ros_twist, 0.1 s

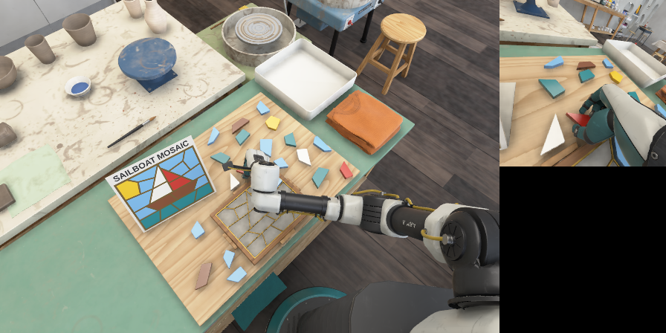R 423 -510 30, 29 -2 -96, 4 -100 3, 14, tips 16 26 124, 15 65 126, 7 44 74, -10 41 66, -21 39 60. Base. Camera 330 -31 924, 8 -48 -87, -99 -13 -1

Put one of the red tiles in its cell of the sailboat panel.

twist: {linear: {x: 0.000, y: -0.003, z: -0.005}, angular: {x: 0.00, y: 0.00, z: 0.00}}
gripper: {position: 0.007}
thumb: {thumb_x: 0.000, thumb_y: 0.020, thumb_z: 0.000}
index: {index_x: -0.001, index_y: -0.013, index_z: 0.001}
middle: {middle_x: 0.000, middle_y: 0.000, middle_z: 0.000}
ring: {ring_x: 0.000, ring_y: 0.000, ring_z: 0.000}
little: {little_x: 0.000, little_y: 0.000, little_z: 0.000}
cmd_vel: {linear: {x: 0.000, y: 0.000}, angular: {z: 0.00}}
